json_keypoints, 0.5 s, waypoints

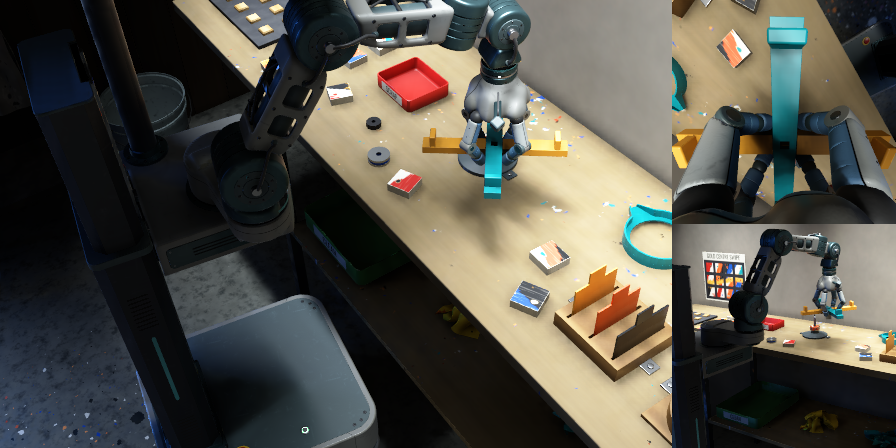R 503 -216 976, 1 0 -100, -25 97 0, 44, tips 0 -31 156, 32 0 157, 0 33 157, -31 0 157. Base. Camera -104 -1188 1961, 21 67 -71, 92 -38 -9
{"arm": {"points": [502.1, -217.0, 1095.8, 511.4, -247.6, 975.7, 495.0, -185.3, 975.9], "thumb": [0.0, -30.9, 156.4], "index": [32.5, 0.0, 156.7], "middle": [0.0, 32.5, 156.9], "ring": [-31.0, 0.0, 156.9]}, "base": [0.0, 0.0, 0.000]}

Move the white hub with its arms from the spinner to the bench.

{"arm": {"points": [470.2, -279.5, 1043.7, 478.7, -302.4, 923.7, 462.7, -255.7, 923.8], "thumb": [0.0, -12.1, 148.0], "index": [4.4, 0.0, 143.1], "middle": [0.0, 3.4, 142.3], "ring": [-3.0, 0.0, 142.6]}}
